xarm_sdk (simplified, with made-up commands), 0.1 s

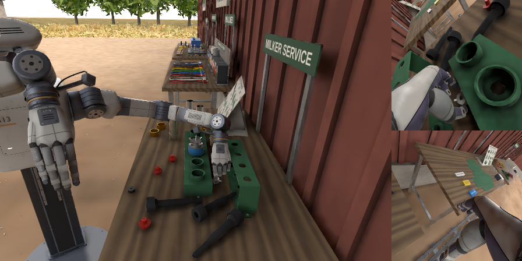R 509 91 329, 0 0 -100, 100 0 0, 96, tips 15 -12 123, 21 106 124, 4 106 125, -13 107 122, -28 104 102. L 376 612 32, 0 0 -100, -83 56 0, 25, tips 15 -19 125, 15 -75 125, 6 -44 74, -10 -41 66, -21 -39 60. Base. Camera 1042 86 641, -76 48 -43, 53 85 1
right.set_servo_cartesian([508.6, 90.7, 329.4, 180.0, -0.1, 90.0])
right.set_gripper_position(850)
right.move_thumb(14.9, -12.0, 123.1)
right.move_index(21.1, 105.6, 124.2)
right.move_middle(3.9, 106.3, 125.3)
right.move_ring(-12.6, 106.7, 121.6)
right.move_little(-28.1, 104.4, 102.2)
left.set_servo_cartesian([375.9, 611.5, 32.2, -179.8, 0.1, -123.9])
left.set_gripper_position(225)
left.move_thumb(14.9, -18.8, 124.5)
left.move_index(15.3, -74.8, 125.4)
left.move_middle(6.3, -43.8, 73.9)
left.move_ring(-9.9, -40.7, 65.9)
left.move_little(-21.5, -39.4, 59.8)
base.move(0.0, 0.0, 0.0)

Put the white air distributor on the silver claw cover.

right.set_servo_cartesian([508.5, 90.7, 329.4, 180.0, -0.1, 90.0])
left.set_servo_cartesian([375.9, 611.5, 17.2, -179.8, 0.2, -123.9])
left.set_gripper_position(223)
left.move_thumb(14.7, -18.9, 124.5)
left.move_index(15.0, -74.2, 125.5)
left.move_middle(6.2, -43.8, 74.0)
left.move_ring(-9.9, -40.7, 65.2)
left.move_little(-21.3, -39.5, 59.8)
base.move(-0.1, 0.0, 0.0)
